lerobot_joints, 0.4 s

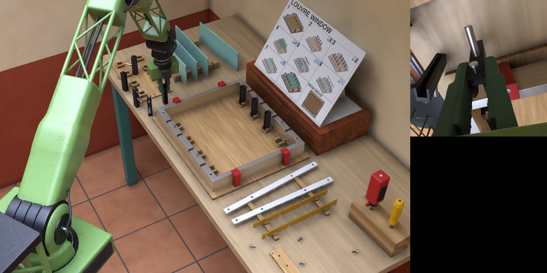R joints -13 55 94 0 31 -43, 907 189 68, 0 0 -100, 83 -56 0, 15. Torso joints 749. Base. Camera -522 -841 1493, 62 37 -69, 51 -86 -1
{"j1.pos": -12.6, "j2.pos": 54.6, "j3.pos": 94.1, "j4.pos": 0.1, "j5.pos": 31.4, "j6.pos": -43.3, "grip.pos": 15, "t1.pos": 749.0, "forward.pos": 0.0, "left.pos": 0.0, "turn_left.pos": 0.0}

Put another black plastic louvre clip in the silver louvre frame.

{"j1.pos": -10.4, "j2.pos": 49.9, "j3.pos": 94.7, "j4.pos": 0.1, "j5.pos": 35.4, "j6.pos": -39.5, "grip.pos": 0, "t1.pos": 748.9, "forward.pos": 0.0, "left.pos": 0.0, "turn_left.pos": 0.0}
